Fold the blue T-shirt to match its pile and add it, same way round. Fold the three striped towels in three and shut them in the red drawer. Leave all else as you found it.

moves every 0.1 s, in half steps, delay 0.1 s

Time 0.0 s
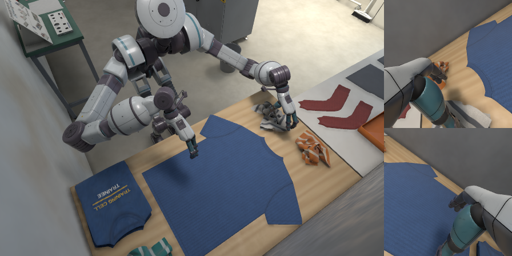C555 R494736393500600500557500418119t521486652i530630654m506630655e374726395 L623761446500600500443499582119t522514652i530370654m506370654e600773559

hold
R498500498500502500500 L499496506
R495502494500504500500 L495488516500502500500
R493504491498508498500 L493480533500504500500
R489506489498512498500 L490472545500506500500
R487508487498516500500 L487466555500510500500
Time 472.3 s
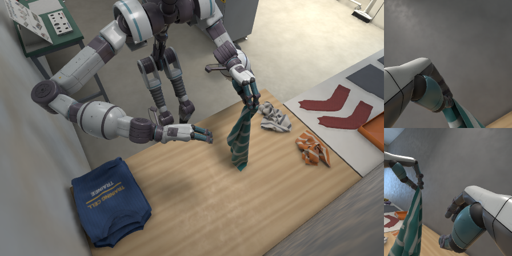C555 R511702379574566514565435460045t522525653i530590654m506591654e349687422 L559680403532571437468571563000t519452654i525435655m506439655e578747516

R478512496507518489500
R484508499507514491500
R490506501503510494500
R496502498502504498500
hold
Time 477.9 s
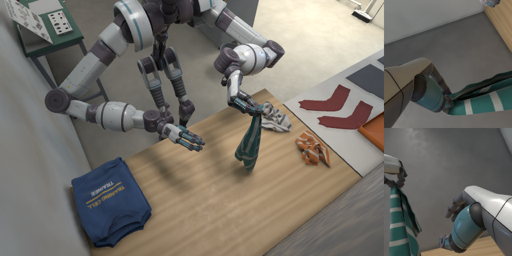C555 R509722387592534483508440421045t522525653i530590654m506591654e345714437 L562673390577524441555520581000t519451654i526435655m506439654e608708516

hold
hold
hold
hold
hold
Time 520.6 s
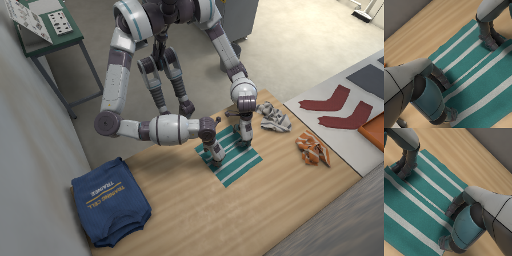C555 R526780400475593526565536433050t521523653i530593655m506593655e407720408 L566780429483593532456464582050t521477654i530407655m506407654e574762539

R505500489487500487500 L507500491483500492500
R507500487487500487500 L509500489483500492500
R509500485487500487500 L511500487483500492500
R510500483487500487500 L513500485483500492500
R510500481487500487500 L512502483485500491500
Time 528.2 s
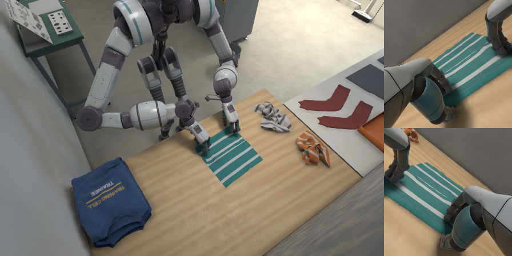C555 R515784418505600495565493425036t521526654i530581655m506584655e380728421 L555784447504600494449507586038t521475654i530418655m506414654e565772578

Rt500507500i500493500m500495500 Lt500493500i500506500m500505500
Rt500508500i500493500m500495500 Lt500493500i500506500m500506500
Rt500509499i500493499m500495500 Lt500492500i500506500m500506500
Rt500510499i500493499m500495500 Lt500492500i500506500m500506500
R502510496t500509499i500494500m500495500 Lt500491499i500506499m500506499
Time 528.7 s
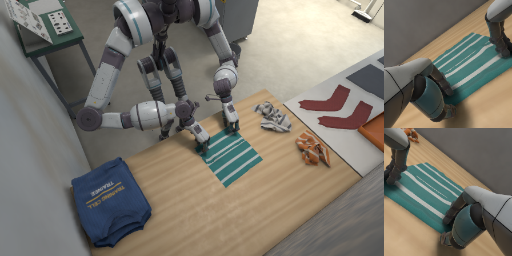C555 R515784418505600495565493425021t521532654i530570655m506576655e380728421 L555784447504600494449507586025t521470654i530427655m506422655e565772578

Rt501507500i500495500m500495500 Lt500490499i500506500m500506500
Rt501507500m500495500 Lt500491499i500506500m500505500
Rt501508500m500495500 Lt500493499i500505500m500505500
Rt501510499i500498500m500494500 Lt500493500i500507499m500506500
Rt501510499i500496500m500494500 Lt500494500m500505500
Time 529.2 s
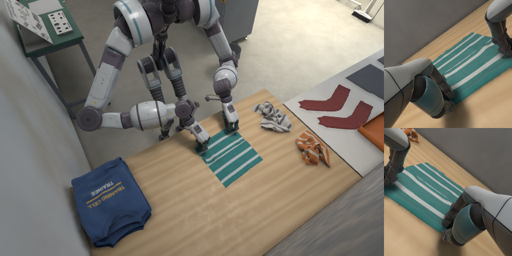C555 R515784418505600495565493425007t521539654i530564655m506568655e380728421 L555784447504600493449508586006t521460653i530436655m506431655e565773578

Rt500509499m500494500 Lt500494500m500506500
R502508496t500508499m500495499 Lt500492499m500506499
Rt500508499 Lt500492500
Rt500508499
Rt500508499 Lt500492499m500502500
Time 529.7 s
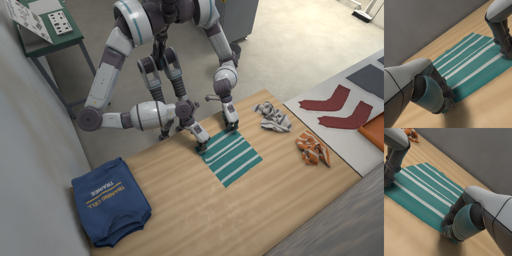C555 R515784418505600495565493425000t521546654i530562655m506562655e380728421 L555784447504600493449508586000t521454655i530439655m506438655e565773578

Rt500508499m500499500 Lt501490497i499504498m500502499
Rt501514495i499491497m500496498 Lt502480493i499511496m501506497
Rt503524490i499484493m501492496 Lt503471488i498518492m501509495
Rt504532486i498479490m501489494 Lt504469487i498520491m501510495
Ri498480491m501490495
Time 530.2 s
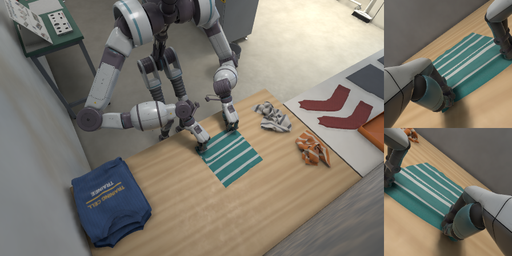C555 R515784418505600495565492425000t521550654i531561654m506561654e380728421 L555784447504600493449508586000t521450654i532441654m505439655e565773578

hold
hold
Rt504528488
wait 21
R500502498 L502500500
R500496498 L502496500502500502500
R500488498500500502500 L502488500
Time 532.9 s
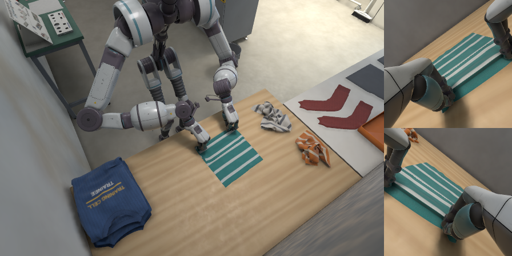C555 R515784418506600494565492425000t521552653i530562655m506557653e380728421 L555784447504600493449508586000t520448653i531439655m505440654e565773578

R500482498502500502500 L502480498502500502500
R500480498502500502500e505486487 L500478498m501505497e510494483
R500480500502500502500 L500480500
R502484500 L500486500502500500500
R502488500 L502490500
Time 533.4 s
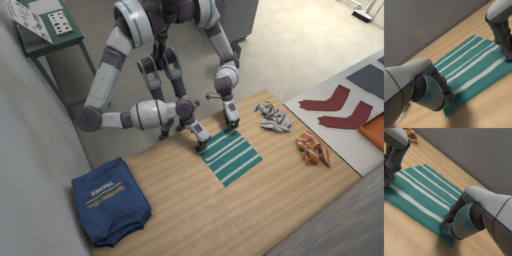C555 R515780417504600496565494425000t521552653i530562655m506557653e381725419 L555780447503600494449506586000t521447653i531438655m506443653e567772575

R500494500 L500494498
Rt501500500i500502500m499507502 L500498500t501501500i498498500m500493502
Lt500502500i499497500
Lm500493502
Rt500503499i500498499m500503500 Lt500499499m500497500
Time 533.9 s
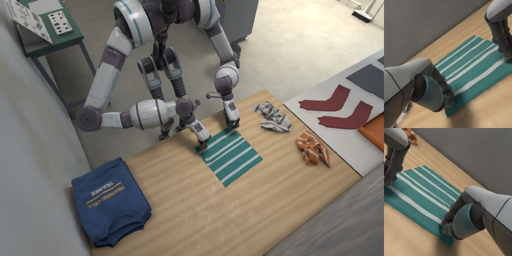C555 R515778417504600496565494425000t521551653i530565655m506562654e381725419 L555778447503600495449506586000t520449653i530435655m506437654e567772574

Rt501504499i499497499m500500499 Lt501498499i500501499
Rt501502499i500498499 Lt501497499i500502499m500501499
Lt501496499i500503499
R502500498t501499500i500501500m500502501 L502500498t501499500i499500500m500499500
R504498496502500502500t501490501i500511502m500509501 L503496494502500502500t501509501i500491501m500492501
R507494489t500479501i501517501m500521501 L507494489t501521501i501481501m500477503
R511492485t500478500i500519500m500517500 L511492485t501523500i500482501m500483500
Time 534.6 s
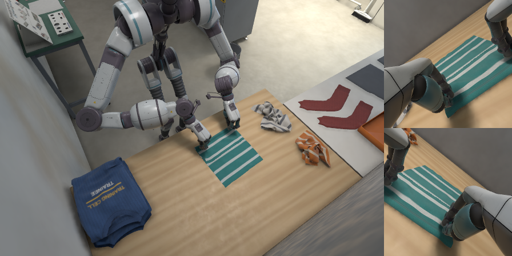C555 R515778417504600496565495425000t521549653i530568655m505566654e381725418 L556778446503600495449505586000t520450653i530433655m506434654e567772573

R514492481502500502500t500486499i499516499m500514499 L514492481502498502500t500516500i499485499m500487499
R516492476i499508499m500508500 L516492476m500494499
R516494474502500502500 L518494474502500502500
R518496474502500502500 L518498476504502502500m500498500
R518500474502500502500 L518498476
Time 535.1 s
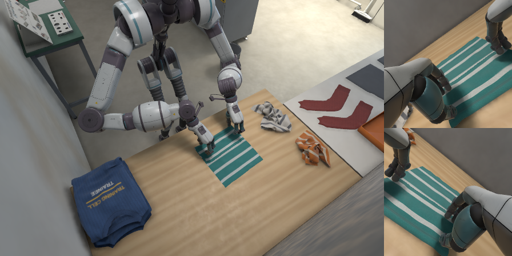C555 R519776412502600498566497425040t521528653i530589655m505588654e385724416 L559776441501600497448503586040t521473653i530412654m506413655e569771567

R518504476 L516506476
R514508479e515496493 L516508476
R512510481500500500500 L514510479500498500500
R510512483 L511510485
R509510487 L507510489500500500500
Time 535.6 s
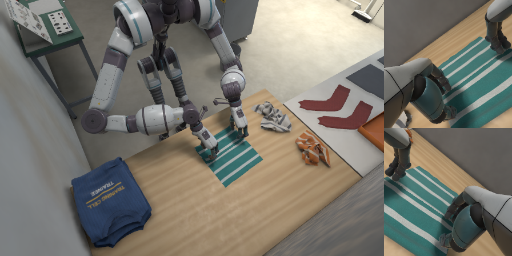C555 R523778406501600499566499424040t521528653i530588655m505588655e389724415 L564777435501600499449501586041t521473654i530412654m506412655e570770561

R505504493 L505506493
hold
R500500500
hold
hold
R500504500 L500504500
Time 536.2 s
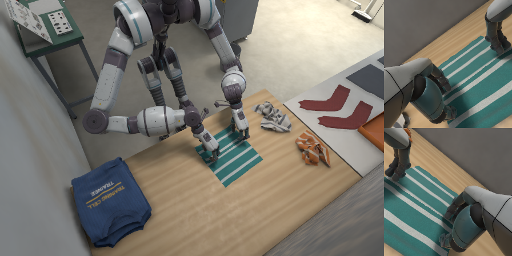C555 R524779404501600499566499425040t521528653i530588655m505588655e390725415 L565779433501600499449501586041t521473654i530412654m506412655e570770560

R500508500 L500508500
R500514500 L500514500
R500516500 L500516500
R500518500 L500518500
R500518500 L500516500
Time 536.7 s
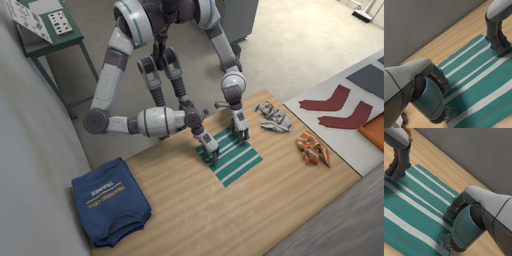C555 R524781404501600499566499425040t521528653i530588655m505588655e390726415 L565781433501600499449501586041t521473654i530412654m506412655e569770561

R500516500 L500514500
R500510500 L500510500e504498504
R500504500
L500502500
hold
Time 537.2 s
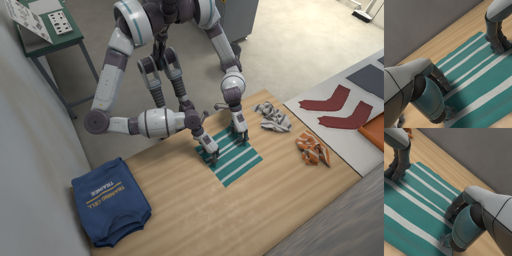C555 R524784404501600499566499425040t521528653i530588655m505588655e390727416 L565784433501600499449501586041t521473654i530412654m506412655e569770563

Lt501499500
R500502500m501500500
R500504500t501499501 L500504500
R500506500
L500506500t501499499
hold
Ri500500499
Rt501498500m499500500
hold
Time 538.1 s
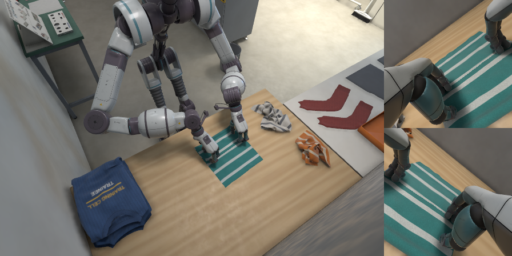C555 R524784404501600499566499425040t521529653i530588654m506588655e390727416 L565785433501600499449501586040t521472653i530412654m506412655e569770563

Lt501500501 B494504498
Ri500500501 Lt501499500i500501500m500501500 B482511495
Rt501497501 Lt501496500i500504500m500502500 B470520492
Lt500496499i500505499m500504499 B459526490
Rt501496501 Lt500499500i500503499 B452531488
